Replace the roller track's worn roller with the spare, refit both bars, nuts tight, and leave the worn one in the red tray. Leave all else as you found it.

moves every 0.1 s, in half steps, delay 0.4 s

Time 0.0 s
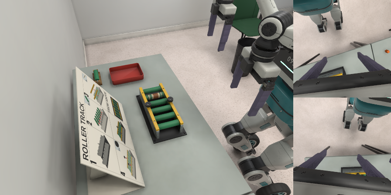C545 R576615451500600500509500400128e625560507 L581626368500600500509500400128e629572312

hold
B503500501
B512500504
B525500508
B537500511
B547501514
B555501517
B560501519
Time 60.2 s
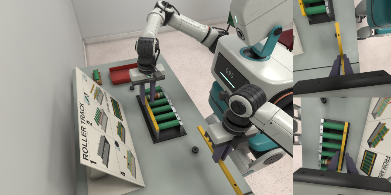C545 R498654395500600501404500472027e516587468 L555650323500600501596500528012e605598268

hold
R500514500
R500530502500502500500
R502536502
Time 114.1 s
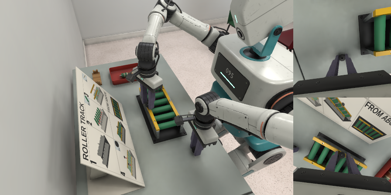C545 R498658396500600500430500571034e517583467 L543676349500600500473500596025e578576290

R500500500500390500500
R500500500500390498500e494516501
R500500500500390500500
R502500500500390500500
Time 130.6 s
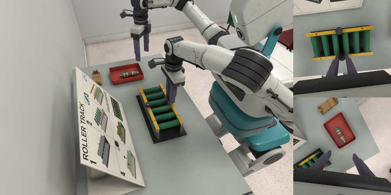C545 R492641469500600500542500591089e545590519 L523658403500600500478500598025e554571337

L500500500500610500500
L500500500500610500500
L500500500500610500500
L500500500500610500500e487526496
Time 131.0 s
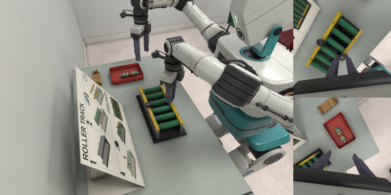C545 R492641469500600500542500591089e545590519 L523658403500600500558500581025e549579333

L500500500500610500500
L500500500500610500500
L500500500500610500500
L500500500500610500500e492520499
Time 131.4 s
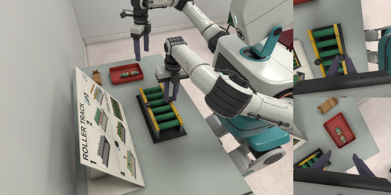C545 R492641469500600500542500591089e545590519 L523658403500600500599500511025e546586331

L500500500500610500500
L500500500500610500500
L500500500500610500500
L500502500500610500500
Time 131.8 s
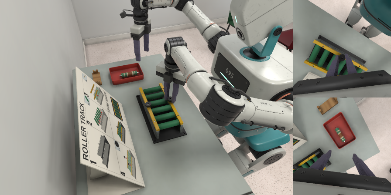C545 R492641469500600500542500591089e545590519 L523658403500600500575500434025e543592330

L500502500500610500500
L500502500500602500510e496512501
L500502500500564500509
hold
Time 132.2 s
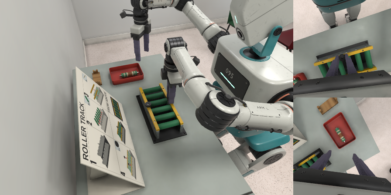C545 R492641469500600500542500591089e545590519 L523658403500600500502500400025e541597330

L500500500500504500500
L500500500
hold
hold
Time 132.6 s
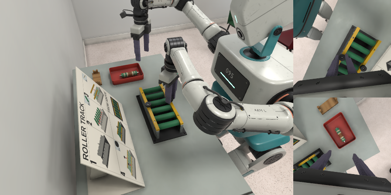C545 R492640469500600500542500591089e545590519 L523658403500600500438500422025e540599330

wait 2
L500500500500452500500
L500500500500406500500
L500500500500392500500
L500500500500390500500
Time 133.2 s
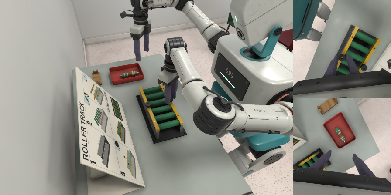C545 R492641469500600500542500591089e545590519 L523658403500600500436500423034e540600330

L500500500500390500500
L500498500500390500500e509474502
L500500500500390500500
L500500500500390500500
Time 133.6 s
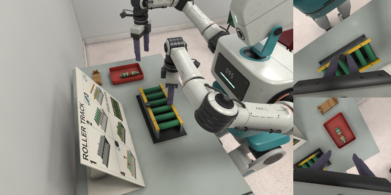C545 R492641469500600500542500591089e545590519 L523659403500600500497500400034e541597330

L500500500502390500500
L500500502502390500500e513472502
L500498500500390500500
L500498500500390500500
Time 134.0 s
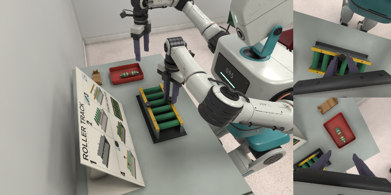C545 R492640469500600500542500591089e545590519 L523659403500600499572500431034e543592330

L500500500500390500500
L500500500500390500500
L500500500500390500500e516468509
L500500500500390500500
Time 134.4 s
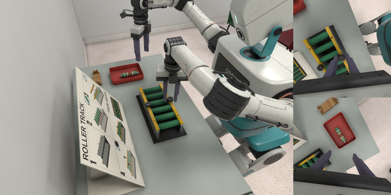C545 R492641469500600500542500591089e545590519 L523658403500600500600500507034e545586331

L500500500500390500500
L500500500500390500500
L500500500500390500500
L500500502500390500500e526464522
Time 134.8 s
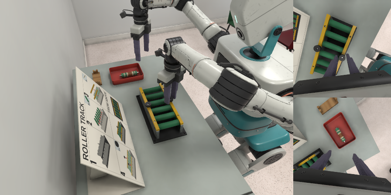C545 R492640469500600500542500591089e545590519 L523658403500600500562500579034e548580333

L500500500500390500500
L500498500500392500500
L500500500500392500500
L500500500498398500500
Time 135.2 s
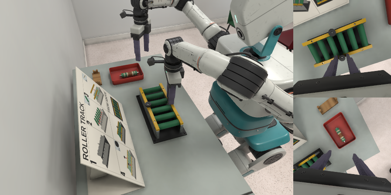C545 R492641469500600500542500591089e545590519 L523659403500600500483500598034e552574335

L500500500500436500500
L500500500500478500500
hold
L500500500500500500466
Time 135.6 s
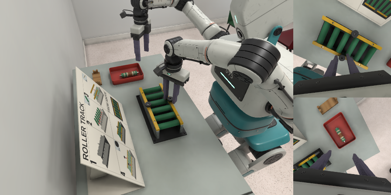C545 R492640469500600500542500591089e545590519 L523659403500600500416500554034e558566341

hold
hold
hold
hold
hold
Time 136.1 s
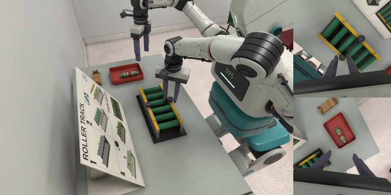C545 R492641469500600500542500591089e545590519 L523658403500600500407500537034e560564343

L500500500500508500500
L500500500500548500500
L500500500500588500500
L500500500500606500500
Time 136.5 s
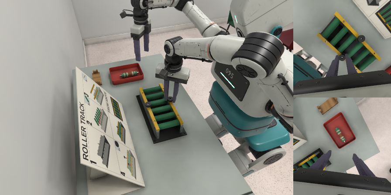C545 R492640469500600500542500591089e545590519 L523658403500600500407500537026e560564343

L498500500500610500500
L498500500500610500500
L498500500500610500500e479528484
L498500500500610500500
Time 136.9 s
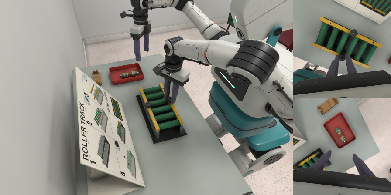C545 R492641469500600500542500591089e545590519 L523658403500600500432500574026e558567340

L498500500500610500500
L498500500500610500500
L498500500500610500500
L498500500500610500500
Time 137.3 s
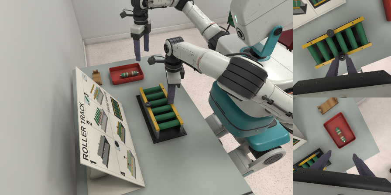C545 R492640469500600500542500591089e545590519 L523658403500600500510500600026e552574335

L498500502500610500500e487526496
L498500502500610500500
L498500502500610500500
L498500502500610500500
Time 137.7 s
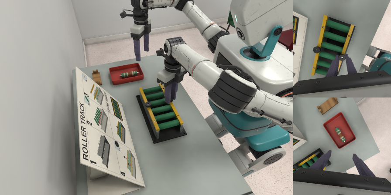C545 R492640469500600500542500591089e545590519 L523659403500600500580500559026e548581332

L500500502500610500500
L500500502500610500500e491520498
L500500502500610500500
L500500502500610500500
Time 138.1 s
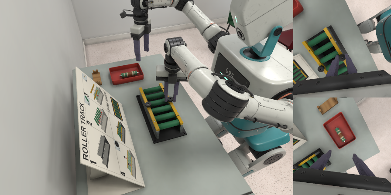C545 R492640469500600500542500591089e545590519 L523659402500600500598500480026e545588331

L500500500500610500500
L500500500500610500500
L500500500500610500500
L500500500500610498500e496514501
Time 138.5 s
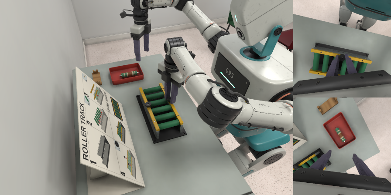C545 R492640469500600500542500591089e545590519 L523659403500600500551500414026e542593330

L500500500500602498510
L500500500500564500509
hold
L500500500500504500500
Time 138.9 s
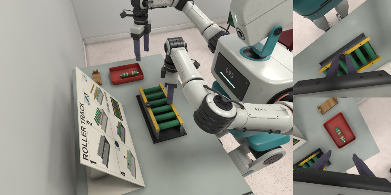C545 R492641469500600500542500591089e545590519 L523659403499600500471500404026e541598330

hold
hold
hold
hold
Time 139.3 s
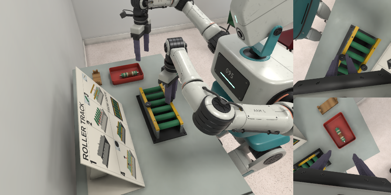C545 R492641469500600500542500591089e545590519 L523659403500600500437500423034e540600330

L500500500500452500500
L500500500500406500500
L500500500500392500500
L500500498500390500500
L500500500500390500500
L500500500500390500500e510474498
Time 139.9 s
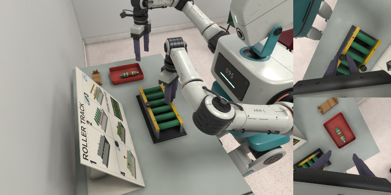C545 R492641469500600500542500591089e545590519 L523659403500600500448500415035e540599330

L502500500502390500500
L500500500500390500500
L500500500500390500500
L500500500500390500500
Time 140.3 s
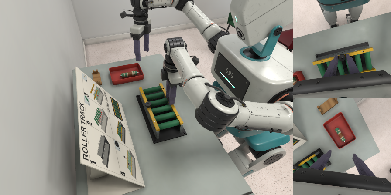C545 R492641469500600500542500591089e545590519 L523659403500600499528499404035e541596330

L500498500500390500500e513470502
L500500500500390500500
L502500500500390500500
L502500500500390500500
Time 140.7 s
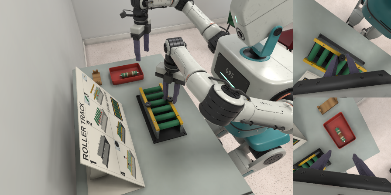C545 R492641469500600500542500591089e545590519 L523659403500600500590500456035e543590331

L500500500500390500500
L500500500500390500500e520466511
L500498500500390500500
L500498500500390500500
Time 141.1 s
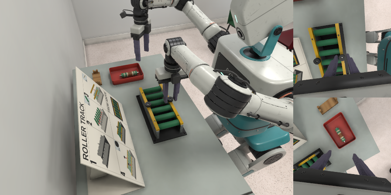C545 R492641469500600500542500591089e545590519 L523659403500600500593500537035e546584332

L500500500500390500500
L500500500500390500500
L500500500498390500500
L502500500498390500500
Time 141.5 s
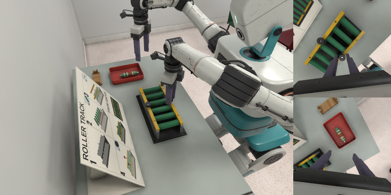C545 R492641469500600500542500591089e545590519 L523659403501600500534500594035e550578334

L500500500500392500500e529464527
L500500500500392500500
L500500500500390500500
L500500500500398500500
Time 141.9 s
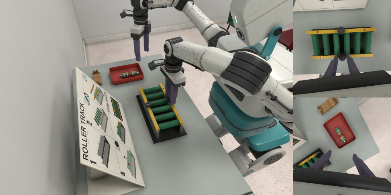C545 R492640469500600500542500591089e545590519 L523659402500600500453500588035e554571337

L500500500500436500500
hold
hold
L500500500500500500465
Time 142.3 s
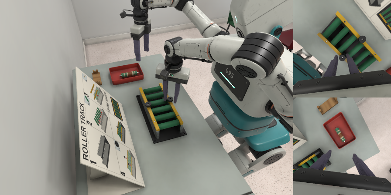C545 R492641469500600500542500591089e545590519 L523659402500600500403500525035e561564344

hold
hold
hold
L502500500500510500500
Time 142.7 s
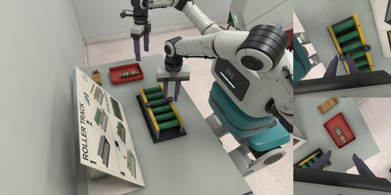C545 R492641469500600500542500591089e545590519 L523659402500600500400500496035e563562346

L502500500500548500500
L502500500500588498500
L502500500500606500500
L502500500500610500500
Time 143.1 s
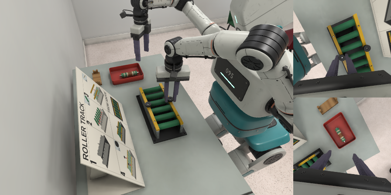C545 R492641469500600500542500591089e545590519 L523659403500600500400500496026e563562346

L502500500500612500500
L502500500500612500500
L502500500500610500500
L502500500500610498500
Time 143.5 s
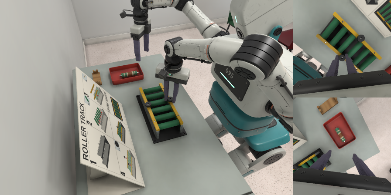C545 R492641469500600500542500591089e545590519 L523659403500600500413500549026e559566341

L502500498500610498500
L502500498500610500500e483528487
L502500498500610500500
L502500498500610500500
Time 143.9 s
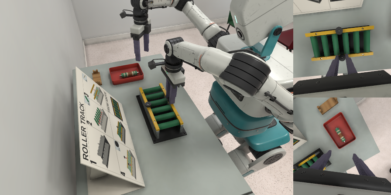C545 R492641469500600500542500591089e545590519 L523659403500600500478500598026e553573336

L502500498500610500500
L502500498500610500500
L502500498500610500500
L502500498500610500500e489522496
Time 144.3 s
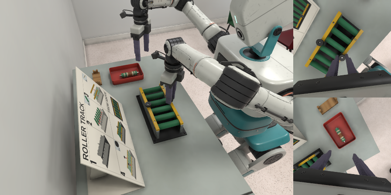C545 R492641469500600500542500591089e545590519 L523659403500600500558500582026e549580333

L502500498500610500500
L502500498500610500500
L502500498500610500500
L502500498500610500500
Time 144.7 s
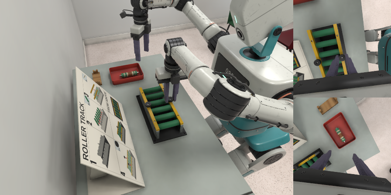C545 R492641469500600500542500591089e545590519 L523659403500600500599500512026e545587331

L502500498500612500500
L502500498500612500500e495516497
L502500498500614500500
L504502497498612500500
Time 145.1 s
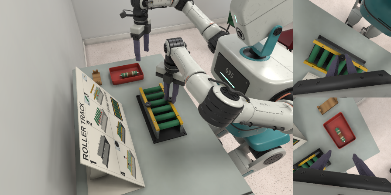C545 R492641469500600500542500591089e545590519 L523659403500600500576500435026e543593330

L502502498498612500500
L504502497498606500500
L502502498500568500500
hold
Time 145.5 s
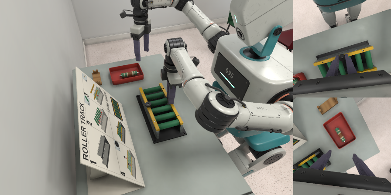C545 R492641469500600500542500591089e545590519 L523659403500600501502501400025e541597329

hold
hold
L500502500498504500514
hold
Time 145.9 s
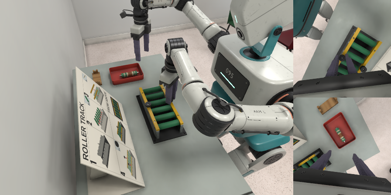C545 R492641469500600500542500591089e545590519 L523659402500600500439500421026e540601329

L500502500500502500500
hold
hold
hold
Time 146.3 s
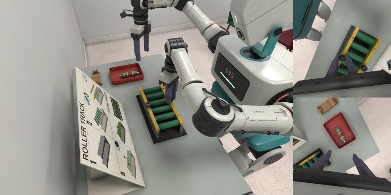C545 R492641469500600500542500591089e545590519 L523659402500600500437500422026e540601330

L500486500
L500464500
L508436490500492500540
L521408472500480500540e527436479
L543412445500460500540e544420449
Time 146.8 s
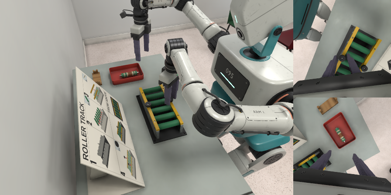C545 R492641469500600500542500591089e545590519 L523659402500600500437500423040e540601330

L565444419500440500540e552440417
L578476402500430498520e557466398
L581492398499426496500e562480395
L569500412499436496500
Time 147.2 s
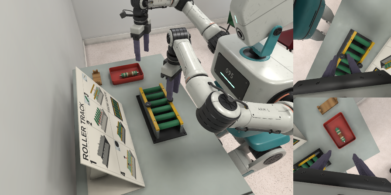C545 R492641469500600500542500591089e545590519 L525646400499600500442500418048e543593328

L550502438500454498500
L528502464498474498500
L512502486497490496500
hold
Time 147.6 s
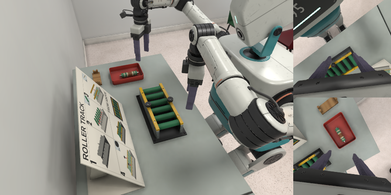C545 R492640469500600500542500591089e545590519 L541638380499600501488500401090e556583307

L500502500500500498500
hold
hold
hold
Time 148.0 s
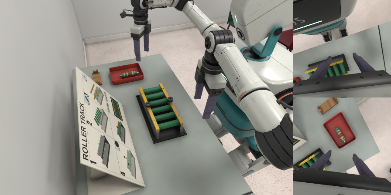C545 R492640469500600500542500591089e545590519 L548638371499600500511500401090e562583298

hold
hold
hold
hold
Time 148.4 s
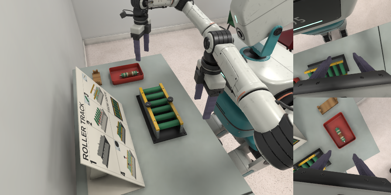C545 R492641469500600500542500591089e545590519 L548638371500600500511500401090e562583298

hold
hold
hold
hold
